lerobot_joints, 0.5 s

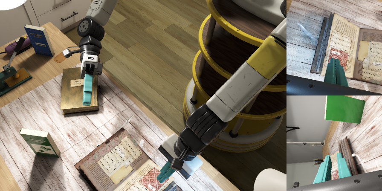R joints 43 81 46 67 38 30 -49, 858 -174 152, 65 69 -33, 0 -43 -90, 16. L joints 10 67 9 65 -14 27 2, 841 166 92, 37 -13 -92, -2 -99 13, 0. Camera 1076 339 896, -40 -43 -81, -73 68 -1
{"right_j1.pos": 42.7, "right_j2.pos": 80.8, "right_j3.pos": 45.9, "right_j4.pos": 66.6, "right_j5.pos": 38.2, "right_j6.pos": 30.3, "right_j7.pos": -49.4, "right_grip.pos": 15, "left_j1.pos": 9.6, "left_j2.pos": 66.5, "left_j3.pos": 9.0, "left_j4.pos": 64.9, "left_j5.pos": -14.3, "left_j6.pos": 27.2, "left_j7.pos": 2.4, "left_grip.pos": 0}

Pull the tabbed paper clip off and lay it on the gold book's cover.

{"right_j1.pos": 37.7, "right_j2.pos": 88.2, "right_j3.pos": 48.3, "right_j4.pos": 61.6, "right_j5.pos": 38.8, "right_j6.pos": 26.8, "right_j7.pos": -52.3, "right_grip.pos": 15, "left_j1.pos": -5.3, "left_j2.pos": 75.1, "left_j3.pos": -3.8, "left_j4.pos": 55.4, "left_j5.pos": -16.5, "left_j6.pos": 22.7, "left_j7.pos": 15.7, "left_grip.pos": 0}
